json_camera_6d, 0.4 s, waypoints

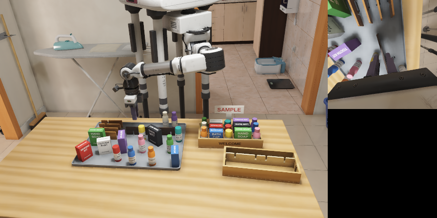R -135 32 1300, 7 88 47, 17 -48 86, 21. Base. Camera 759, -7 -87 -49
{"arm": {"position": [-0.135, 0.032, 1.300], "rotation": [-0.983, -0.017, 0.183, 0.169, -0.480, 0.861], "gripper": 0.021}, "base": [0.000, 0.000, 0.000]}

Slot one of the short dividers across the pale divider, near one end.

{"arm": {"position": [-0.264, 0.027, 1.381], "rotation": [-0.988, -0.014, 0.157, 0.144, -0.482, 0.864], "gripper": 0.021}, "base": [0.000, 0.000, 0.000]}
